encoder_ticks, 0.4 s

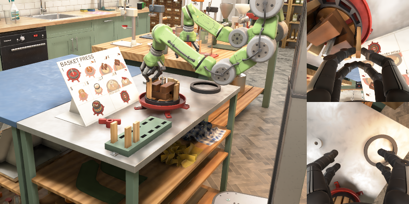R joints 14 -20 82 55 113 144 -87, 479 -342 193, 5 -18 -98, -98 -21 -1, 89, tips 19 -52 147, 18 53 147, -18 53 147, -18 -52 147. L joints -6 -1 38 84 155 122 16, 569 71 167, 33 -33 -88, 70 72 -1, 6, tips 18 12 146, 18 -10 146, -18 -5 145, -18 5 145. Torso joints 776. Base. Camera 87 1549 630, 28 -89 -36, -95 -30 2
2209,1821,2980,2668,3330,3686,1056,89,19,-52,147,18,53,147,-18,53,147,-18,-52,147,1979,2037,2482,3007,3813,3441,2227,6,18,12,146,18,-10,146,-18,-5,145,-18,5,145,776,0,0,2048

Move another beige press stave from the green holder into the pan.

2209,1821,2979,2668,3330,3686,1056,89,19,-53,147,18,53,147,-18,53,147,-18,-53,147,1979,2035,2457,3005,3837,3398,2244,0,18,-5,138,18,14,133,-18,15,133,-18,-15,133,776,0,0,2048
